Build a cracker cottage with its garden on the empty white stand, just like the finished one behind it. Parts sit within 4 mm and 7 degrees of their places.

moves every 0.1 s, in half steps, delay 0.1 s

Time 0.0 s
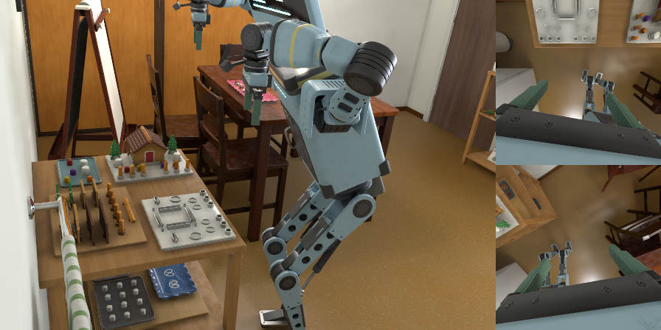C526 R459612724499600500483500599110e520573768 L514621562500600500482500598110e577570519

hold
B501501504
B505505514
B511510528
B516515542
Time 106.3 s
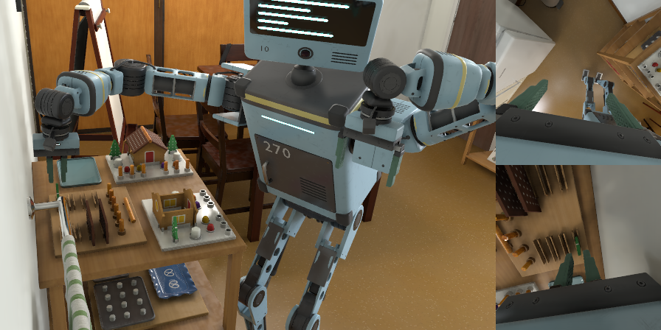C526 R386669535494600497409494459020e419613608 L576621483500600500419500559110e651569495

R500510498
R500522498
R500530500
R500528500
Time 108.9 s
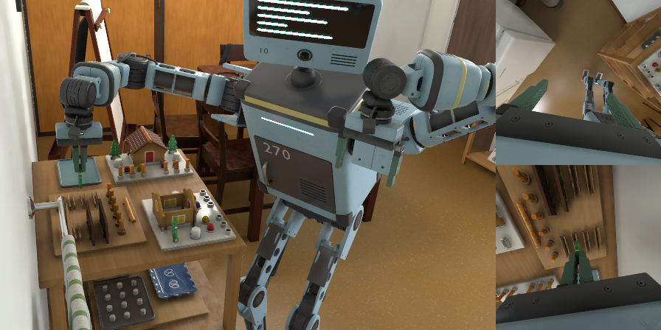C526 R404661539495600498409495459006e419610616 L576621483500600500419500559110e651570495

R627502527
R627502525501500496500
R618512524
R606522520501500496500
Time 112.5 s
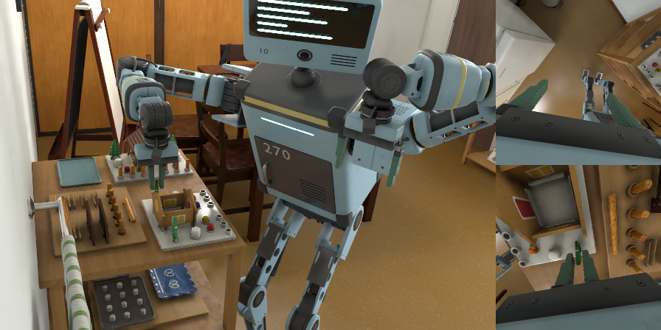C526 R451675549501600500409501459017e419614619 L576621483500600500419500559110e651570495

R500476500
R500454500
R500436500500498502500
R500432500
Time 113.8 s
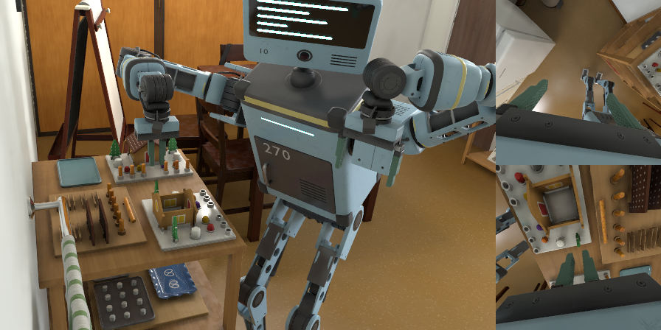C526 R451657549500600500409500459017e420606620 L576621483500600500419500559110e651570495

B509517474
B514524463
B516527458
B514526460
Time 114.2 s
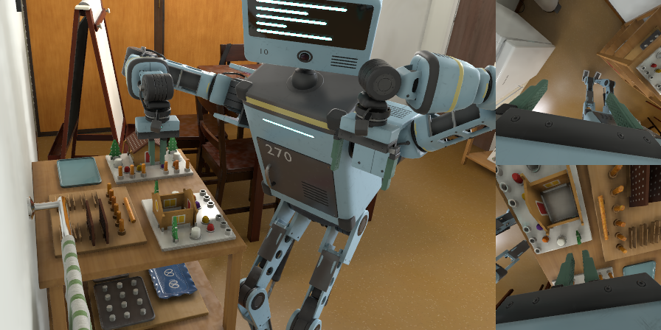C526 R451657550500600499406500465017e425606623 L571621477500600500423500564110e647570483

B511521468
B507512480
hold
hold
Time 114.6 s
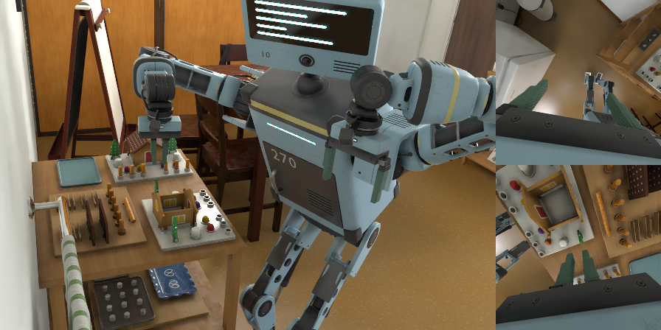C526 R452657551500600500403500474017e433606627 L565621466500600500430500571110e640570466

hold
hold
hold
hold
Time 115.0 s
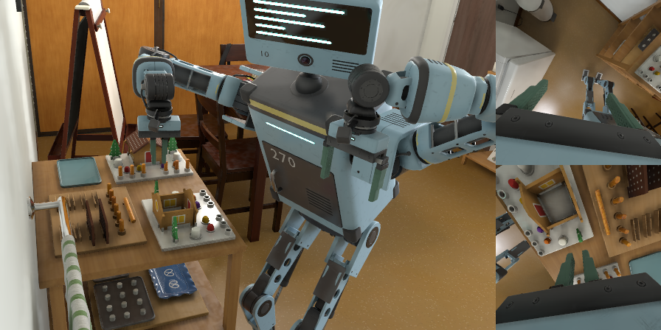C526 R452657552500600500403500474017e433606627 L564621467500600500430500571110e640570466

hold
hold
R497500490502500500500
R491500477504498501500
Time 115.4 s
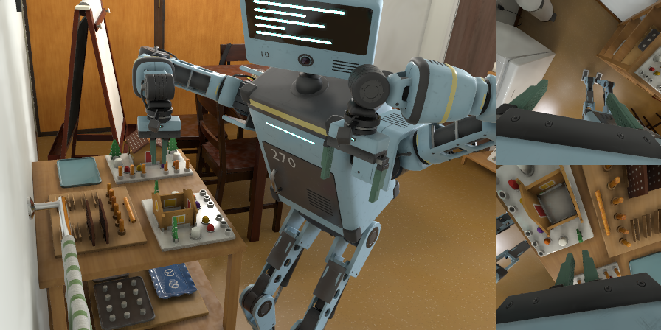C526 R452657552500600500403500474017e433606627 L564621466500600500430500571110e640570466

R481500452508496503500
R472500429513494506500
R463500406517492508500
R457498393519490508500e510480361
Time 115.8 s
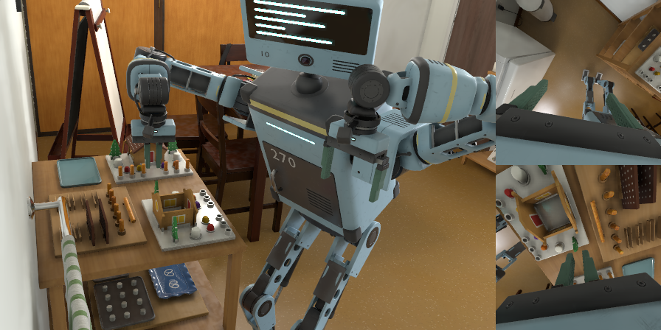C526 R448657542497600506404499472017e432604614 L564621467500600500430500571110e640570466

R457500387521490507500e521484360
R457502387521490507500e535492354
R460516394519492508500e542506363
R461530402517492508500
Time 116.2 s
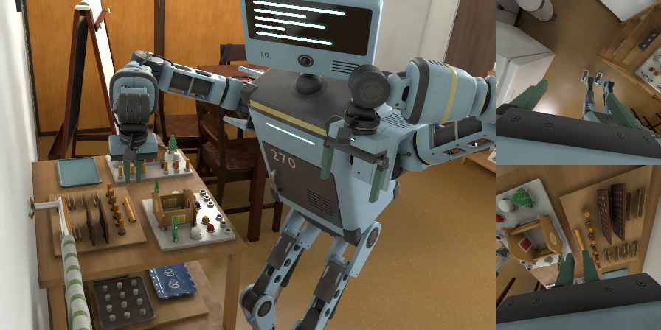C526 R439657519491597521406499465017e436602584 L564621466500600500430500571110e640571466

R464540416515492506500
R470548429513494504500
R479542450508496503500
R488528471504498503500
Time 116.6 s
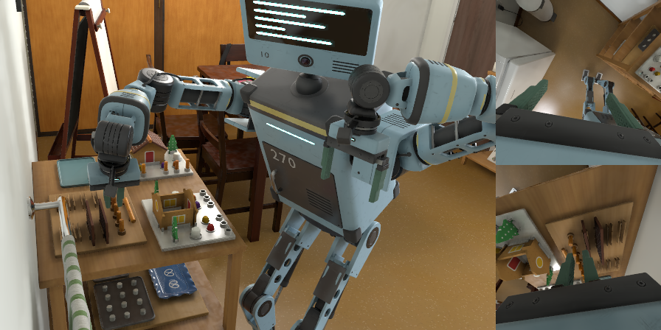C526 R431665500486594532408500460017e447608559 L564621466500600500430500571110e640570466

R492514487
hold
R498502500500498500500
hold
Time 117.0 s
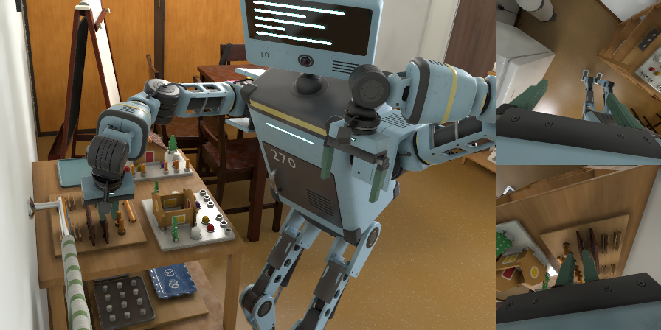C526 R430669496485593534409500459017e451612553 L564621466500600500430500571110e640570466

hold
hold
R496504499500500502500
R493510495
R496522497500500502500
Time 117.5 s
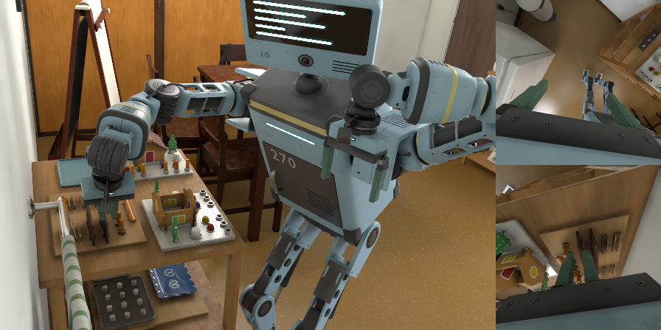C526 R429669496484593534409500459017e451612553 L564621466500600500430500571110e640570466

R498532498
R500546500
R500554500e501522496
R500552500
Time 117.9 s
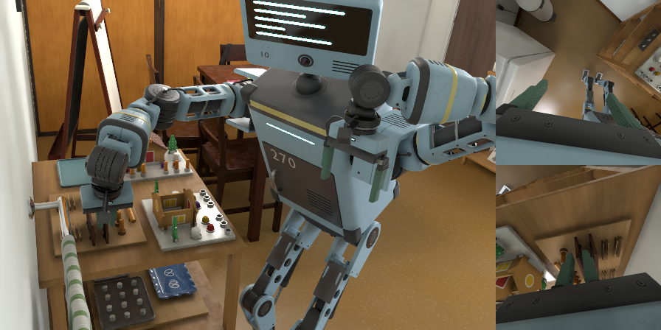C526 R429675495483593534409499459017e451616552 L564621466500600500430500571110e640570466

R500540498
R500524500
hold
hold
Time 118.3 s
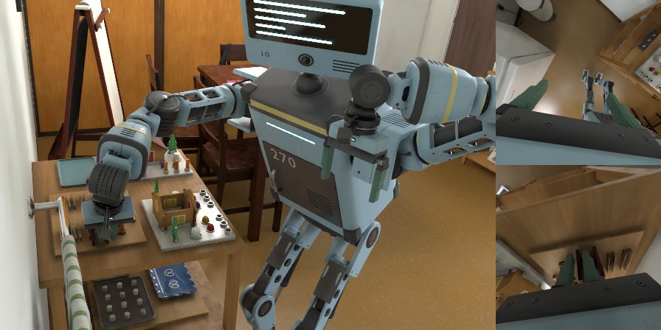C526 R429684495483592534409499458017e452620552 L564621466500600500430500571110e640570466

R500500500500502500490
hold
R500502500500500500500
hold
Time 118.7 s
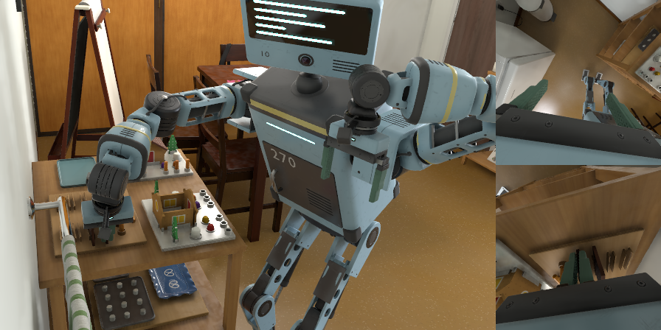C526 R429684495484593534409499459006e452620551 L564621466500600500430500571110e640570466

hold
hold
R500494500
R500488500
R500480500
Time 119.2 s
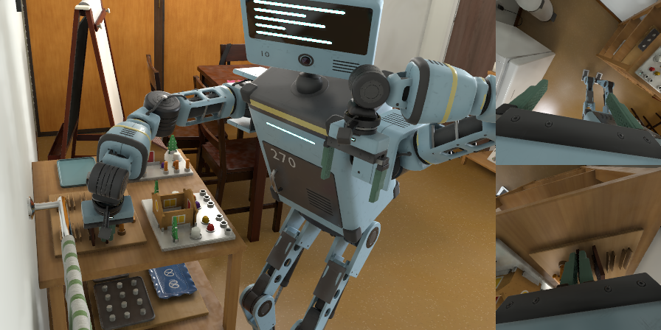C526 R429683495483593534409499459006e452620552 L564621466500600500430500571110e640570466

R500472500
R502446502498502498500
R506420503494506497500
R513398508485518494500e479440535
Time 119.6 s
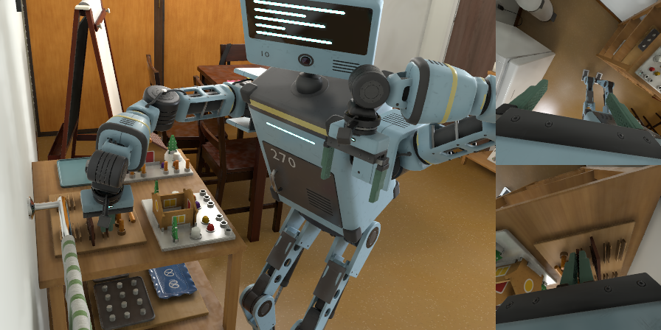C526 R429675496484593533408499460006e451616553 L564621466500600500430500571110e640570466

R522388515478530487500e471436552
R531394520471542480500e461448572
R537412523466552472500e453468587
R542442527465560464500e447492598
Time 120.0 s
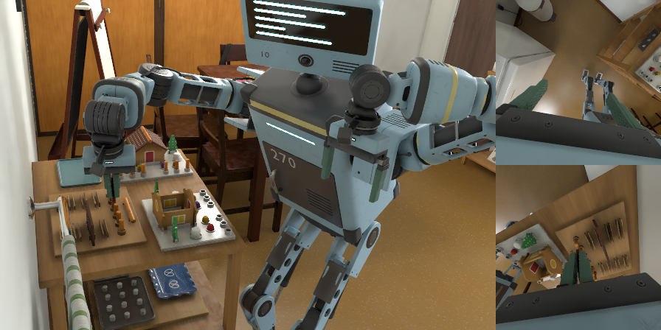C526 R434652499501598517401504484006e445604564 L564621466500600500430500571110e640570466

R544464526468564458500e448512606
R544486528472564453500e454528607
R544494526475562451500
R546508528480560444500
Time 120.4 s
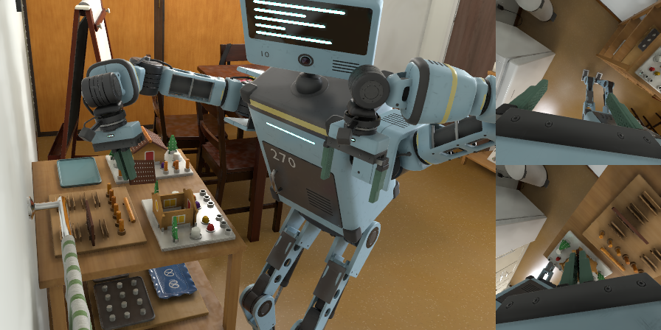C526 R444646505532594486409534524006e435605585 L564621466500600500430500571110e640570466

R544524528482558440500
R540550527486552439500
R536568525490546441500e496572591
R531572520493534448500e504562572
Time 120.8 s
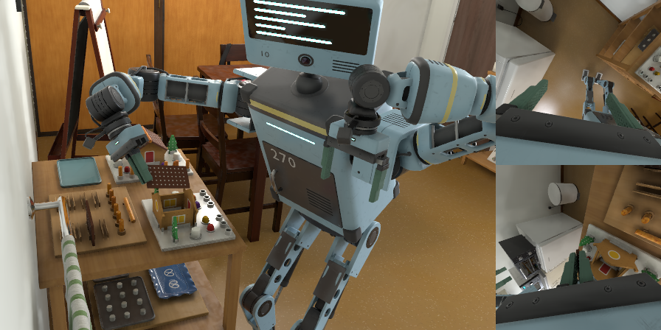C526 R453652511556571458447570548006e430618608 L564621466500600500430500571110e640570466

R522560515495524460500
R513542508499514474500
R507524505500508486500
hold
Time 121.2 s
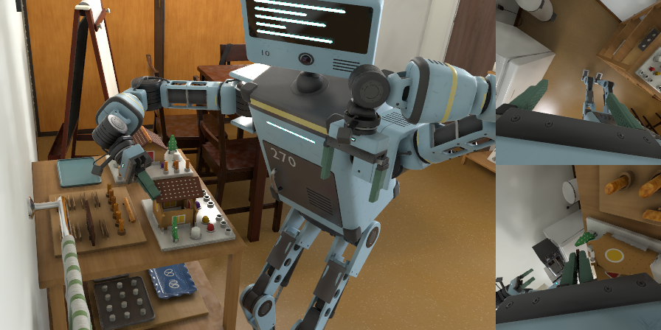C526 R457663514565554447475581552006e431628619 L564621466500600500430500571110e640570466

hold
hold
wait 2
R498506498498502500500
R494512497
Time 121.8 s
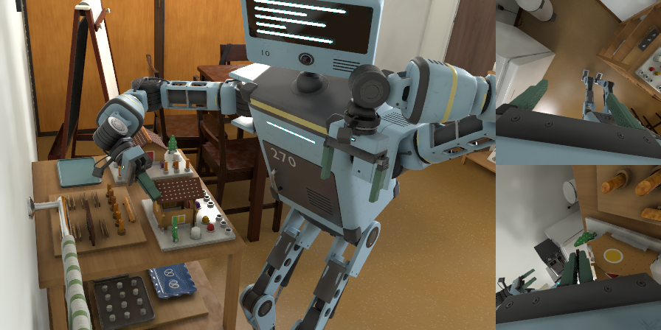C526 R458664514565554446476582553006e431629620 L564621466500600500430500571110e640570466

R496522499500502500500
R498528498
R500530500
R500526500
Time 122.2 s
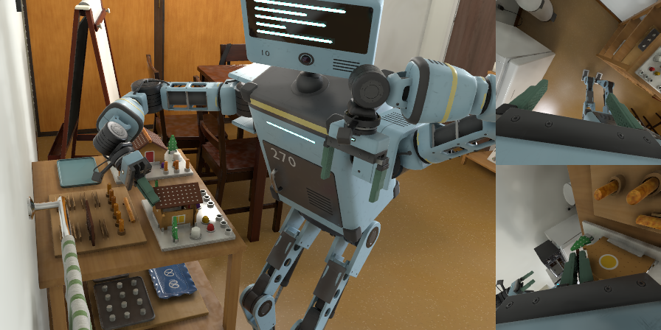C526 R457668513564553445477582552006e431631620 L564621466500600500430500571110e640570466

R500516500
hold
hold
R500500500500500500511
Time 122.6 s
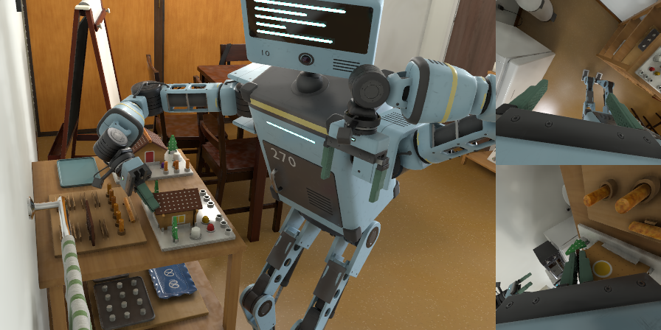C526 R457672513564553445477582552006e431633620 L564621466500600500430500571110e640570466

hold
hold
hold
R498500500
R494500499
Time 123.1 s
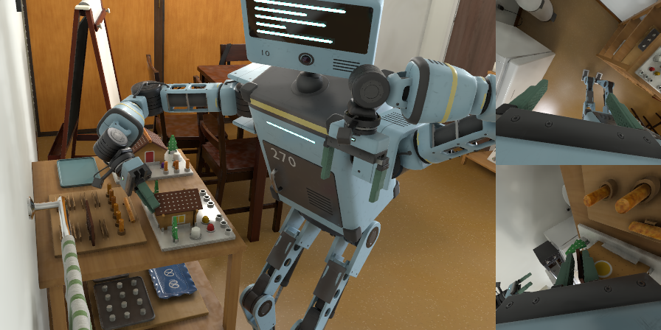C526 R457672513564553445477582552017e431633620 L564621466500600500430500571110e640570466

R490500497
R483500492
R476500489
R481500491
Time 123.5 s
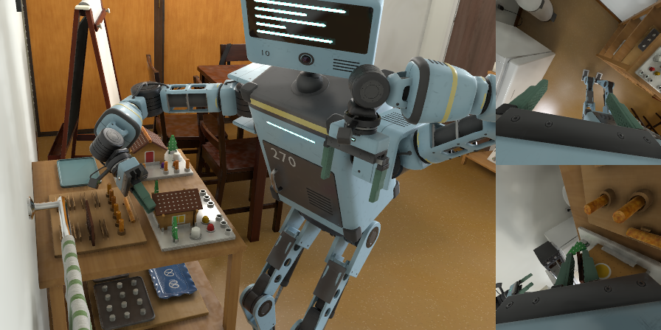C526 R454672512564553445477582552017e431633619 L564621466500600500430500571110e640570466

R487500494
R492500497
hold
R500500500
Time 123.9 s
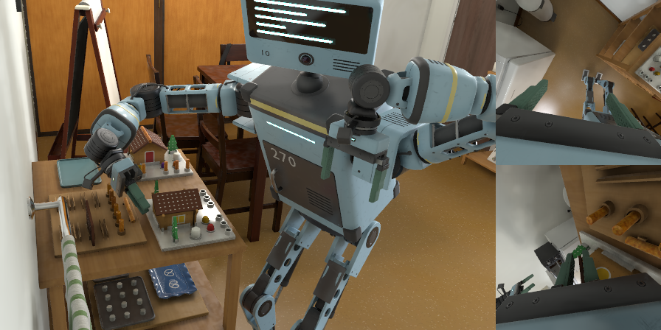C526 R451672511564553445477582552017e431633617 L564621466500600500430500571110e640570466

hold
R500498500
R494490501497498506500
R486480504494494513500
R473476506489486526500e496476501
R459478508485480540500e496472499
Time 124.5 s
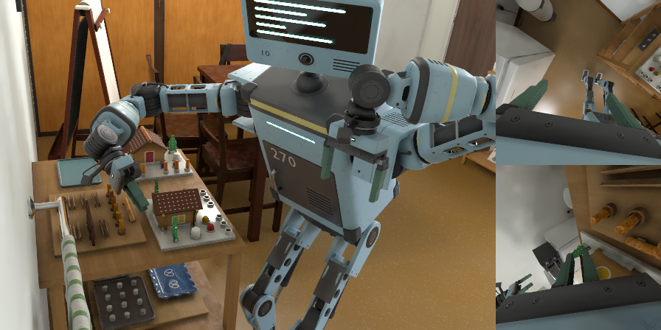C526 R450670511563555445472582550017e431632617 L564621466500600500430500571110e640570466

R445486511483470551500e497476496
R433492513480462559500e499478494
R427502514480458563500e499484492
R427504514482454563500e499484490
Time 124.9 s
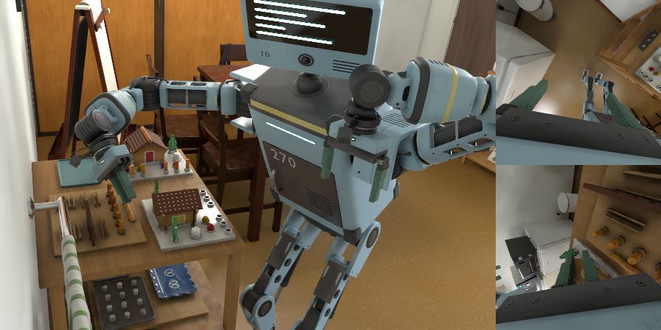C526 R439666513552569449436570530017e430627616 L564621466500600500430500571110e640570466

R427508516488450562500
R427504516490448562500
R429504516494446557500
R433504515497448553500
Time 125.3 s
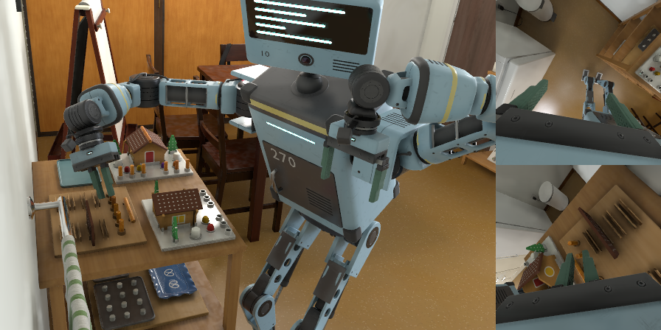C526 R423667517533584457406534494017e430624614 L564621466500600500430500571110e640570466

R445508511500458542500
R459512508502468532500
R474512505503480520500
R486508502501490510500
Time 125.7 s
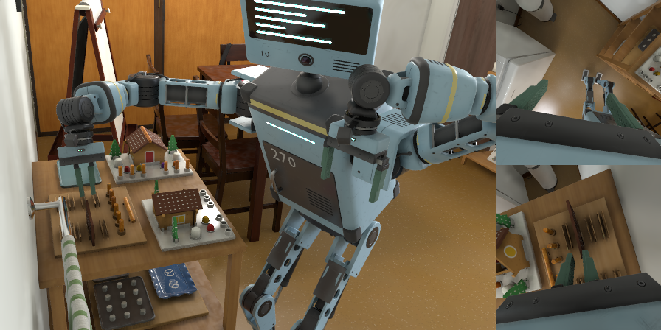C526 R411669519518592465407504463017e430623610 L564621466500600500430500571110e640570466

hold
hold
R500500500500500500500
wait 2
R506504499
R510512501498502502500e499496510
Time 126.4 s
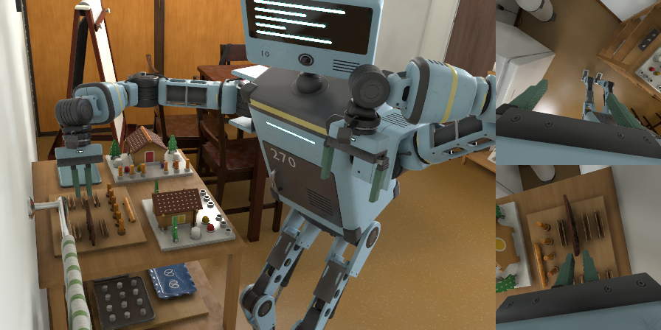C526 R409670519515593466409500458017e430623610 L564621466500600500430500571110e640570466

R506522501
R502530502
R500546500
R498556500
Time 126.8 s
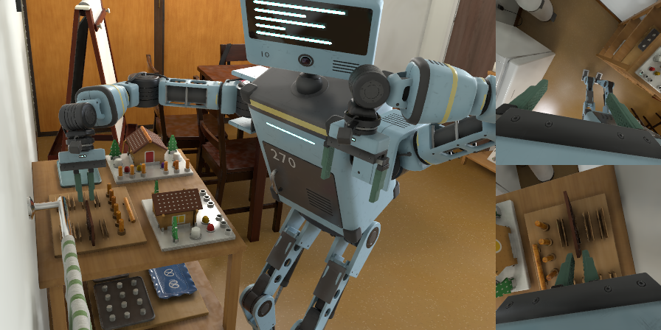C526 R410674520514593465409499459017e430624611 L564621466500600500430500571110e640570466

R500548500
R500530500
R500514500
hold
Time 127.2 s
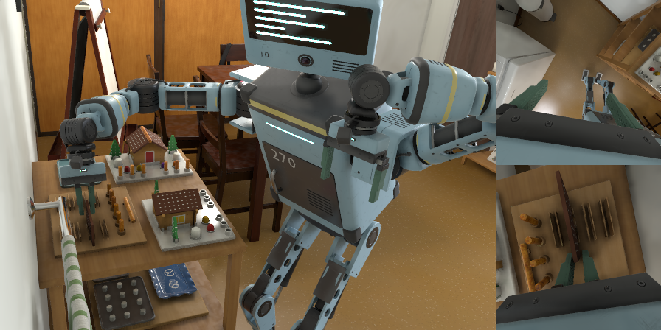C526 R410684520515593465409499459017e430628611 L564621466500600500430500571110e640570466

hold
R500500500500500500490
hold
hold
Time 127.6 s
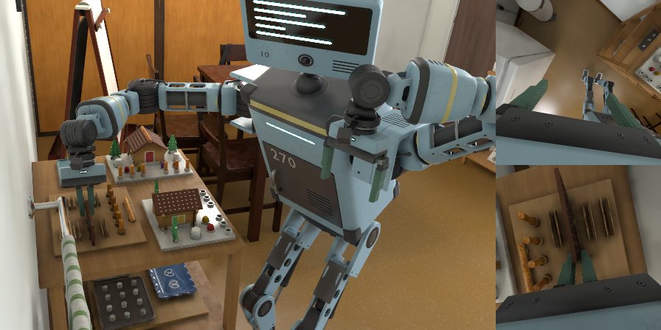C526 R410684520514593465409499459006e430628611 L564621466500600500430500571110e640570466

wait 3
R500494500
R500488500
R500480500
R500472500500502500500
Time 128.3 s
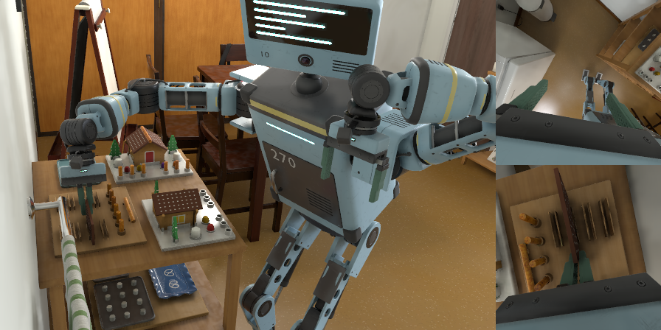C526 R410683520514593465409499459006e430628611 L564621466500600500430500571110e640570466

R504448501502504500500
R513426504506506501500e501460504
R530416510515516506500
R549422518524530513500
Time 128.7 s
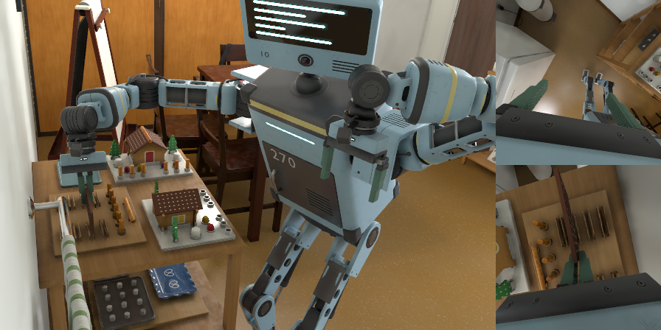C526 R411673520513593466408499462006e430623612 L564621466500600500430500571110e640570466

R570444525533544520500
R583464531536554525500
R589482534535558532500e505454463
R591494534531560534500e507458445
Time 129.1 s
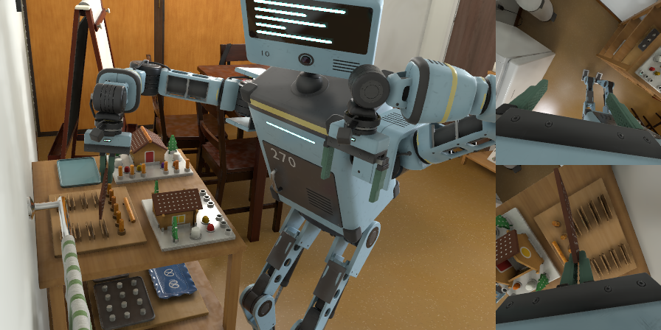C526 R425660525492599486401491490006e430612610 L564621466500600500430500571110e640570466

R592496536529560538500e512462426
R596496536526560543500e524446406
R601494533523558549500e545414387
R605494532519558554500e575390371
